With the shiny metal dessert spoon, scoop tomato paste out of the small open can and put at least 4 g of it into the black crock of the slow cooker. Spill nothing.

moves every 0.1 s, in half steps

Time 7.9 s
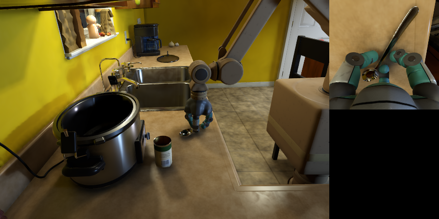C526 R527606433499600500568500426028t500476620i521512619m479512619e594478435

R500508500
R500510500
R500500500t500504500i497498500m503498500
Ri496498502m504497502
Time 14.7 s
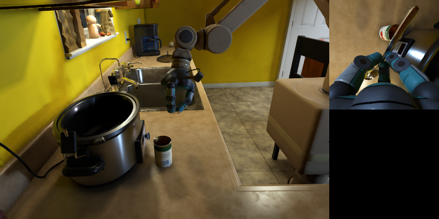C526 R504570404480587455402481506009t500485620i513507621m487507622e603468433

R489484486484530486500i498495497m502496498
R488484484484530486500i498495498m501496498
R489486486487530487500i498495498m501496499
R489486486487528487500i498495498m501496499
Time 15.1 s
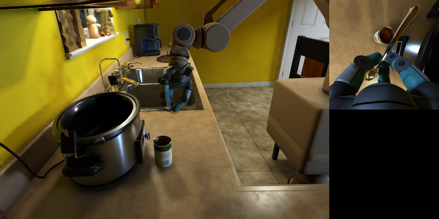C526 R501567401478584451405492529009t500485620i513507621m487507621e603468433

R491488489488522489500i497495498m501496499
R492492491490518492500i498495498m502496498
R496494493493514493500i497495497m502496498
R497494495494512494500i497495497m501496498
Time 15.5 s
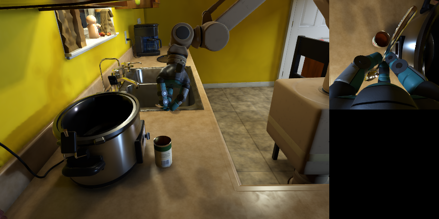C526 R499565399477582448409501542008t500485620i512507621m488507621e603469433

Ri499496498m501496498
R500498500i501497499m501496498
Rt500507497i498499499m504494497
Rt500504499m505497497
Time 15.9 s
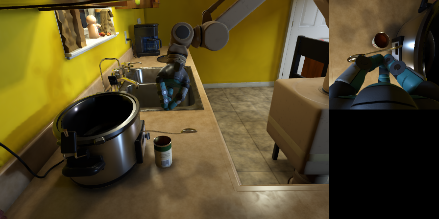C526 R499565398476582448410503544001t500489617i508504619m489506620e603469433

Rm505497497
Rt500499502m498501502
Rt500502501m498501501
hold
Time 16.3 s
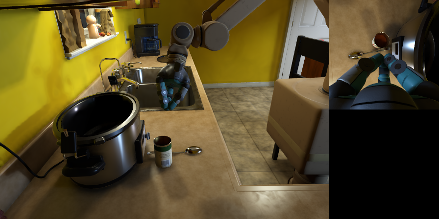C526 R499565398476582448410503544002t500489619i509505619m489506621e603469433

Rt500503498
hold
Rt500502499i502501501m501499500
R502500499503496501500t500495501i504503503m499501501
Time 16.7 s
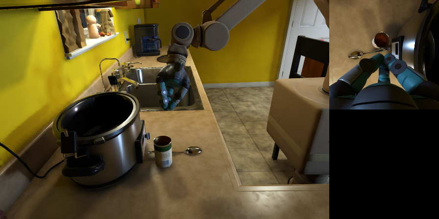C526 R499565398476582448410503544002t500490619i509505620m488507621e603469433

R504504500506488506500t500491501i507504503m496502502
R507508500511478510500t500491499i510506500m492505499
R512510500516468514500t500486501i512507499m490506498
R515512498521460515500t500486500i513508498m488507497
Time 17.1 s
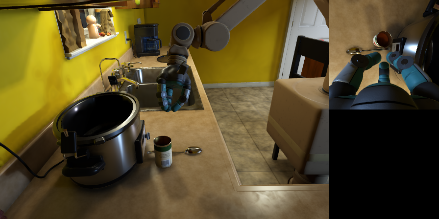C526 R500566398479584450405494531016t500480619i516509620m485509621e603469432

R518516498524452516500t500486501i514508500m486508499
R518518498524448516500t500487500i513507500m487508500
R518518498522446517500t500488499i512507500m488507500
R518516498522446517500t500492499
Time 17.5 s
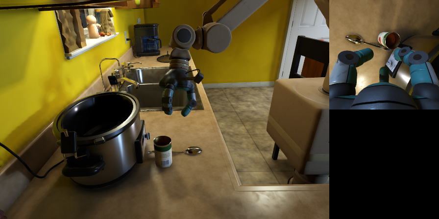C526 R504570398485589458402481494049t500464620i530517619m470517620e603469430

R519516500522446517500
R519518500523446514500t500498500
R518518498522446512500
R518516498521444511500
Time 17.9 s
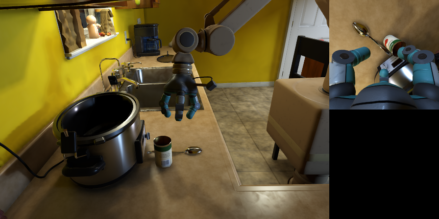C526 R507573398489593466412475459059t500460619i535520619m466520619e603469428

R519516500521444511500
R519518500520444509500
R520518497520444509500
R518518498519444507500
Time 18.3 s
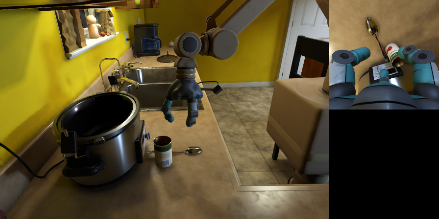C526 R511578398494597477442478422060t500460619i535520619m465520619e602470425

R518518498519444504500
R520518497518442503500
R520518497518442503500
R519518500518444503500
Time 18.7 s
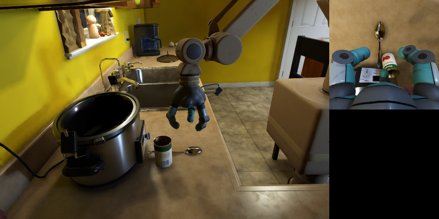C526 R515582397498599488479488403060t500460619i535520619m465520619e602471423

R518520498517446501500
R516524499514454500500
R512530500511464498500
R507536500506476499500
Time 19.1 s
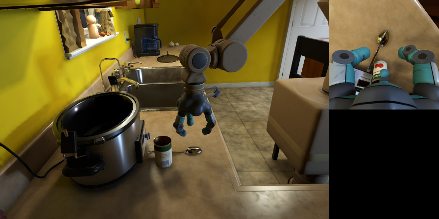C526 R519587397500600498512498401060t500460619i535520619m465520619e601473420

R504542500504486500500
R503542501
R502540499
R500534500500500500500
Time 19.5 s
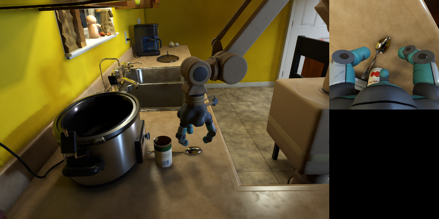C526 R519594397500600500518500402060t500460619i535520619m465520619e597478418

R500526500
R500514500
hold
hold
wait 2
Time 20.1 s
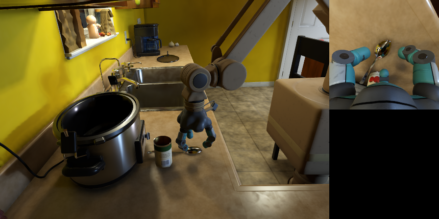C526 R519599397500600500518500402060t500460619i535520619m465520619e596480418

R501504502t500501500i499499500m501499500
R501508502i498499500m502499500
R500512500t500504499i495497498m505497498
R500516500t500499500i501500500m499500500
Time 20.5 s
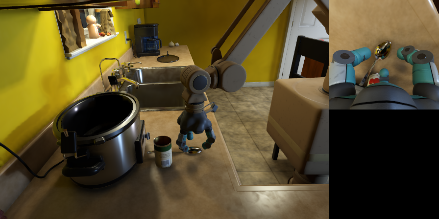C526 R519601397500600500518500402055t500462619i532519619m468519619e595481418

R500518500t500502500i498499500m503499500
R500518500t500500501i501501501m499501501
R500514500t500501500i499499500m502499500
R500510500i501500500m499501500
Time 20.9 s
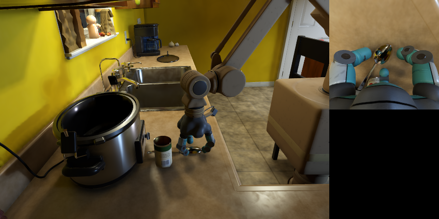C526 R519604397500600500518500402055t500462619i533519619m468518619e593483417

R500506500
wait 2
Rt500501500i499500500m501500500
Rt500504500i497498500m504498500
hold
